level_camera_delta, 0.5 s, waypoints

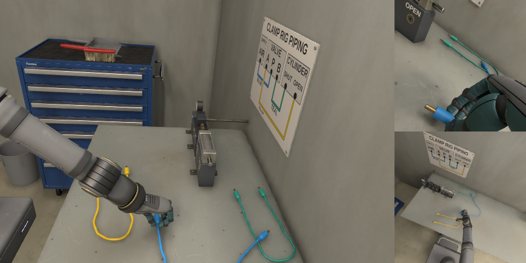R -47 541 513, 3 98 22, 100 -5 8, 6, tips 11 26 105, 22 46 106, 5 44 106. Base. Camera 571, 4 48 87, 100 -9 0

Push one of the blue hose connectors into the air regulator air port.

R504513502500500500494t503511497i498493498m499493497 B500500500
